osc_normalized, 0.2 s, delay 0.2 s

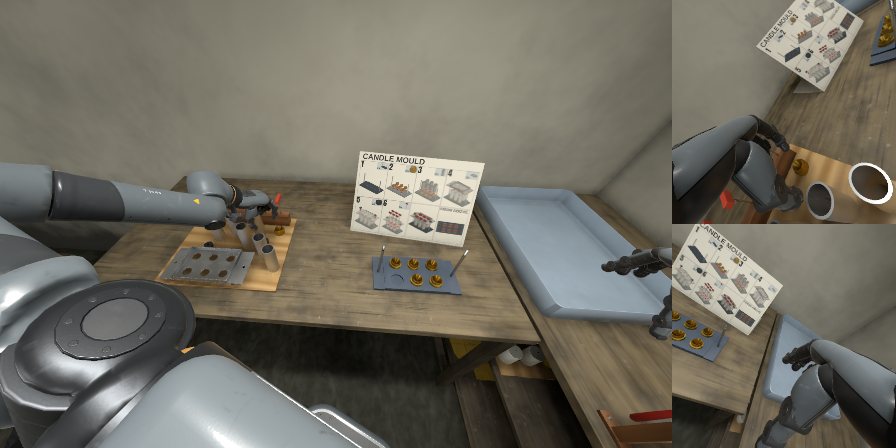R 515 -329 298, 0 -1 -100, 99 15 -1, 96, tips 17 -13 122, 29 106 123, 6 107 125, -18 107 121. L 483 484 148, 8 9 -99, -98 20 -6, 34, tips 17 -12 123, 27 -80 125, 6 -43 75, -13 -41 66. Base. Head 27 45. Camera 123 37 647, 63 32 -70, 46 -89 0

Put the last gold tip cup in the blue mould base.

[0.000, 0.000, 0.000, 0.000, 0.000, 0.000, -1.00, 0.000, 0.000, 0.000, 0.000, 0.000, 0.000, 0.000, 0.000, 0.000, 0.000, 0.000, 0.000, 0.058, 0.006, -0.023, 0.072, -0.043, -0.193, 0.29, 0.000, 0.000, 0.000, 0.000, 0.000, 0.000, 0.000, 0.000, 0.000, 0.000, 0.000, 0.000, 0.000, 0.000, 0.000, 0.000, 0.000]
